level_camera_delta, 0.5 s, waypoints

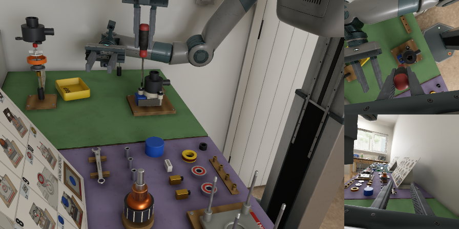R -185 331 852, 5 0 -100, -100 0 -5, 50. L -62 266 917, 1 100 -1, 100 -1 -4, 29. Base. Camera 484, 5 48 88, 100 -10 0

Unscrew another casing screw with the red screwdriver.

R500500500 L498500502501652500473 B500500500
